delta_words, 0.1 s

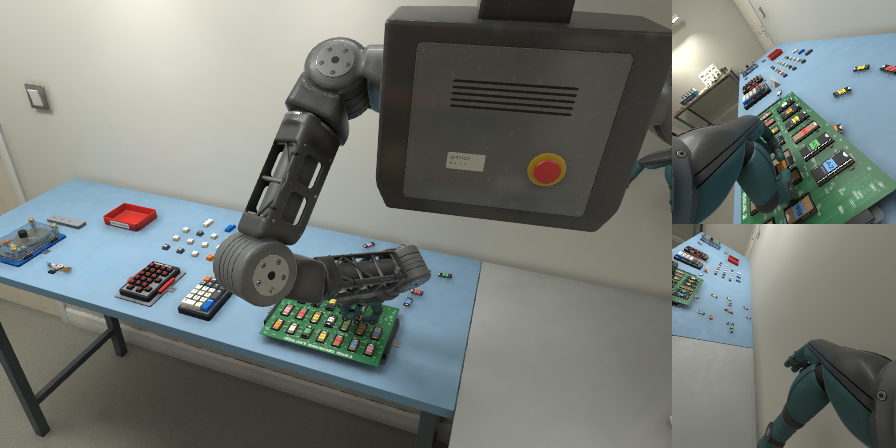R 694 496 941, 1 100 1, -60 0 80, 96, tips 15 -12 123, 21 106 124, 4 106 125, -13 107 122. L 60 766 830, 0 100 1, 92 0 -39, 4, tips 18 -33 106, 19 -60 108, 7 -44 66, -10 -41 59. Base. Camera 803, 1 52 85, 100 -1 0

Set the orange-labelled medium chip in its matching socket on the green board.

R right 0 L right 4 down 2 near 8 ccw 3 close 4t500498499i500503498m500500500r500500501
